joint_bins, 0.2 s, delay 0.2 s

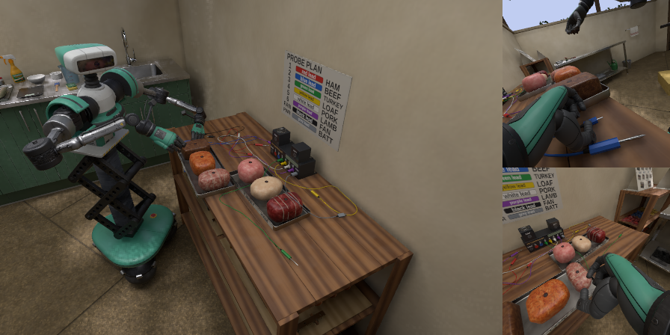R joints 95 75 -77 117 74 -57 81, 540 -215 241, 18 56 -81, 94 -35 -3, 11, tips 17 28 106, 17 66 108, 6 44 74, -10 40 66, -21 39 60. L joints 33 57 -41 94 125 -60 -59, 436 153 13, -20 -51 -84, -40 82 -41, 11, tips 18 -29 106, 17 -66 108, 6 -43 74, -10 -40 66, -22 -39 59. Torso joints 266. Base. Camera 1046 -1260 905, -15 81 -57, 98 18 0

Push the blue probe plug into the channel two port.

128 128 128 128 128 128 128 31 128 128 128 128 128 128 128 128 128 128 128 128 128 128 128 144 127 115 131 104 124 158 31 128 128 128 128 128 128 128 128 128 128 128 128 128 128 128 128 128 128 128
